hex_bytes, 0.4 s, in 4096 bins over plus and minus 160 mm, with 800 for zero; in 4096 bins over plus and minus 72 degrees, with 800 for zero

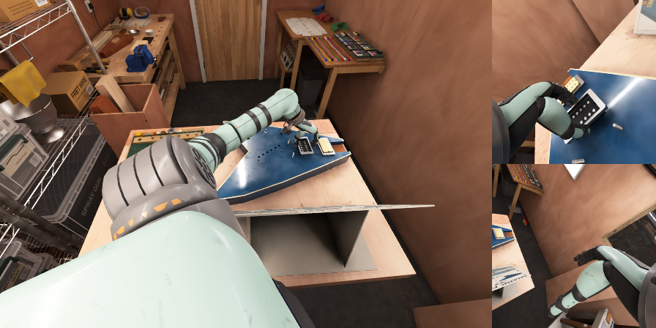R 284 31 125, 0 100 0, 87 0 50, 81, tips 13 -10 103, 18 89 104, 3 90 105. L 215 539 565, 0 100 -1, -100 0 -7, 41, tips 13 -12 104, 19 -66 105, 5 -66 105. Base. Head 60 49. Camera 604, 0 75 66, 100 0 0

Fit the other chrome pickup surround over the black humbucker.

80080080080080080000080080080080080080080080080080580183F800800800AC0800800800800800800800800800800800800800800
